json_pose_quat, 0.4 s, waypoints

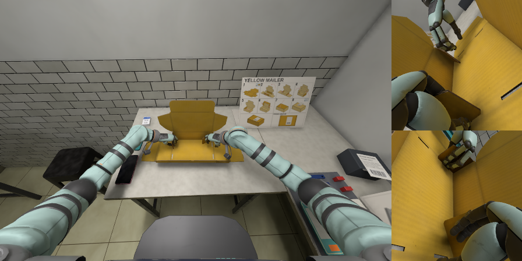R 507 -89 890, 26 -4 -97, 52 85 11, 33, tips 13 16 104, 18 62 105, 4 62 105. L 519 123 866, 17 -22 -96, -25 93 -26, 0, tips 11 -31 103, 17 -40 105, 4 -43 105. Base. Head 0 46. Camera 92 0 1465, 67 0 -75, 0 -100 0
{"right": {"position": [0.507, -0.089, 0.890], "rotation": [0.129, 0.275, 0.953, 0.018], "gripper": 0.033, "thumb": [0.013, 0.016, 0.104], "index": [0.018, 0.062, 0.105], "middle": [0.004, 0.062, 0.105]}, "left": {"position": [0.519, 0.123, 0.866], "rotation": [0.072, -0.137, 0.980, -0.123], "gripper": 0.000, "thumb": [0.011, -0.031, 0.103], "index": [0.017, -0.040, 0.105], "middle": [0.004, -0.043, 0.105]}, "base": [0.000, 0.000, 0.000], "head": [0.000, 0.801]}

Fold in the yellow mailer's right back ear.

{"right": {"position": [0.464, -0.143, 0.938], "rotation": [0.117, 0.218, 0.969, 0.026], "thumb": [0.013, 0.016, 0.105], "index": [0.018, 0.062, 0.106], "middle": [0.004, 0.062, 0.106]}, "left": {"position": [0.519, 0.122, 0.856], "rotation": [0.070, -0.135, 0.981, -0.120], "thumb": [0.014, -0.042, 0.099], "index": [0.016, -0.030, 0.101], "middle": [0.004, -0.037, 0.102]}, "head": [0.009, 0.794]}
